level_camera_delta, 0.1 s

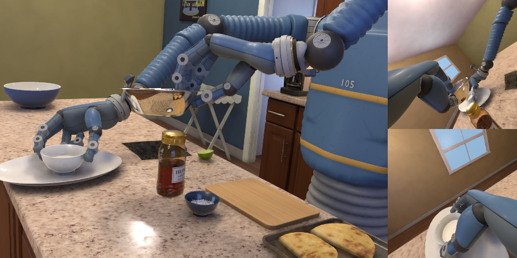R -339 374 1132, -10 56 -82, -99 0 12, 112, tips 26 -1 198, 42 141 199, 11 134 199, -19 69 90. L 12 164 1003, -63 77 12, 69 62 -37, 0, tips 28 -58 197, 38 -82 200, 8 -82 199, -22 -94 193. Camera 1352, 2 24 97, 100 -7 0

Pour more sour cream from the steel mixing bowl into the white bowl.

R500500500500500500485t501509501i500493500m500497499r500500500 L430504507491494502500t502472489i498519492m500506497r500502499
